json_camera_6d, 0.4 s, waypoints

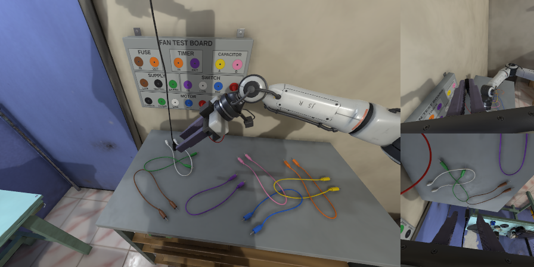R -57 26 473, -70 51 50, -8 64 -76, 48. L -57 -310 214, 85 13 51, 34 60 -72, 11. Base. Head 0 40. Camera 504, 0 -77 -64
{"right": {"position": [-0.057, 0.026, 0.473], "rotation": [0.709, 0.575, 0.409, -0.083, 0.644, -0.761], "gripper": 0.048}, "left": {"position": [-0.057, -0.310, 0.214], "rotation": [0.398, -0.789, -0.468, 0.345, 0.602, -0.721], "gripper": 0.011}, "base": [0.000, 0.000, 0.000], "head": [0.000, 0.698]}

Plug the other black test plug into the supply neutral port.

{"right": {"position": [-0.079, 0.037, 0.484], "rotation": [0.708, 0.575, 0.410, -0.083, 0.644, -0.760], "gripper": 0.048}, "left": {"position": [-0.057, -0.310, 0.214], "rotation": [0.398, -0.789, -0.468, 0.344, 0.602, -0.721], "gripper": 0.000}, "base": [0.000, 0.000, 0.000], "head": [0.000, 0.698]}
